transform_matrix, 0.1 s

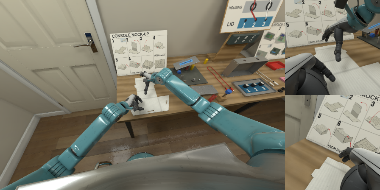R 582 -90 866, 3 40 -92, 100 0 3, 96, tips 14 -36 106, 21 129 107, 3 129 109. L 428 -58 861, -2 -64 -76, -100 1 2, 24, tips 15 -20 125, 15 -74 126, 6 -44 74. Base. Head -10 54. Camera 134 -13 1372, 58 -10 -81, -17 -99 0
right matrix: -0.009 0.999 0.031 0.582 0.916 -0.004 0.401 -0.090 0.401 0.032 -0.915 0.866; gripper: 0.096; thumb: 0.014 -0.036 0.106; index: 0.021 0.129 0.107; middle: 0.003 0.129 0.109
left matrix: 0.000 -1.000 -0.022 0.428 -0.765 0.014 -0.644 -0.058 0.644 0.016 -0.765 0.861; gripper: 0.024; thumb: 0.015 -0.020 0.125; index: 0.015 -0.074 0.126; middle: 0.006 -0.044 0.074
base: 0.000 0.000 0.000
head: -0.173 0.942

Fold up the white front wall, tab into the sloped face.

right matrix: 0.003 1.000 0.023 0.601 0.970 -0.008 0.244 -0.082 0.244 0.021 -0.970 0.875; thumb: 0.016 -0.037 0.106; middle: 0.004 0.130 0.108
left matrix: 0.000 -1.000 -0.022 0.428 -0.765 0.015 -0.644 -0.058 0.645 0.017 -0.764 0.861
